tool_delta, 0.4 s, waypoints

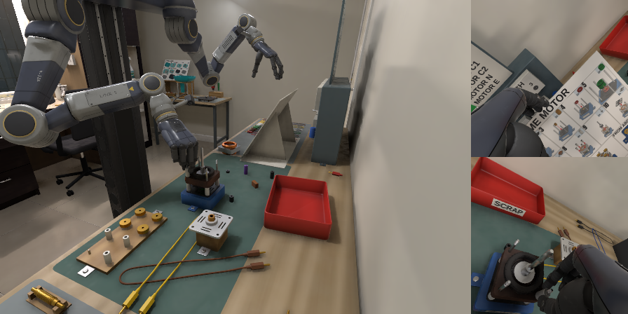R -132 288 606, 0 100 0, 73 0 -68, 0, tips 15 35 124, 16 58 126, 6 43 74, -10 40 66, -21 39 59. L 131 69 1077, 0 100 0, -81 0 58, 96, tips 15 12 123, 21 -106 124, 4 -106 125, -13 -107 122, -28 -104 102. Base. Camera 1202, 1 39 92, 100 -2 0

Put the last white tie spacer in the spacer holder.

R500499480500500500499t501511496i502486496m500500495r500500495l501501495 L500500500500500500500 B500500500
